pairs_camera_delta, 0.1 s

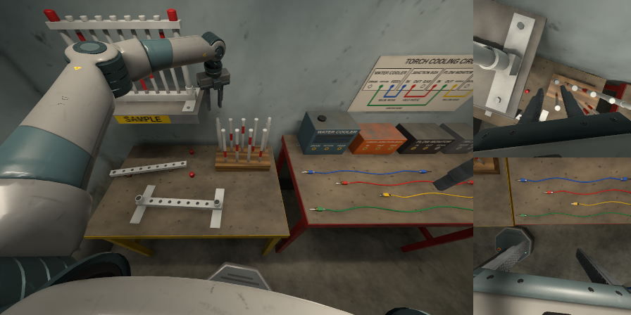R 584 76 389, 0 65 76, 99 11 -10, 128. L -108 -250 764, -10 50 86, 89 -34 30, 44. Base. Camera 828, 0 -65 -76

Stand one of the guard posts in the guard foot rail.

R: position x=+0 y=+0 z=+0 | L: position x=+6 y=+10 z=+48 rotation rx=+2.5 ry=-3.2 rz=-2.1 | base forward=+0 left=+0 turn_left=+0.0
